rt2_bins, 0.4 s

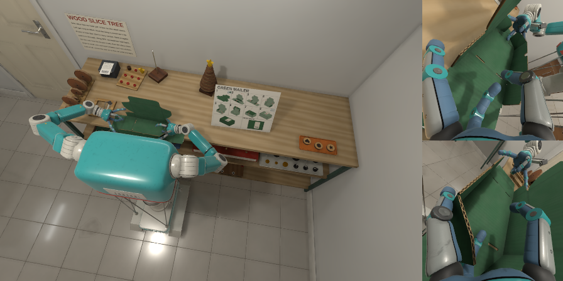R 373 -15 841, 7 90 -43, 100 -7 3, 126, tips 0 -80 119, 46 0 123, 0 84 116, -26 0 123. L 389 263 849, -4 -89 -45, -2 -45 89, 6, tips 0 28 123, 92 0 112, 0 9 109, -92 0 111. Base. Camera -317 -394 2176, 44 2 -90, 14 -99 5

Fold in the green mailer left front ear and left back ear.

0 128 128 128 128 128 128 0 128 128 128 128 128 128 128 128 128 128 128 128 128 105 120 127 129 129 255 128 128 128 128 128 128 128 132 121 128 128 128 128 128 128
